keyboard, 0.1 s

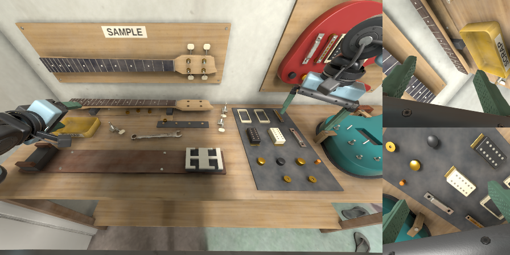R 349 276 308, 0 100 -1, -80 0 60, 110. L -399 287 328, -15 52 84, -70 55 -46, 80. Base. Camera 1294, 0 72 69, 100 0 0

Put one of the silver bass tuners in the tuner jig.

L> d13 f6 w5 k4 q1 l2
